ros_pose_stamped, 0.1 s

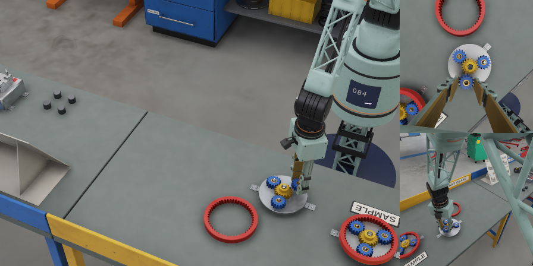R 776 -88 80, 0 0 -100, -82 -57 0, 49. Camera 1998 112 1479, -65 -30 -70, -41 91 -1
pose: {position: {x: 0.7757, y: -0.0877, z: 0.0804}, orientation: {x: 0.886, y: -0.463, z: 0.001, w: 0.002}}
gripper: {position: 0.0486}

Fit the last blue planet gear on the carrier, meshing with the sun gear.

pose: {position: {x: 0.7756, y: -0.0877, z: 0.0745}, orientation: {x: 0.887, y: -0.463, z: 0.001, w: 0.002}}
gripper: {position: 0.0392}
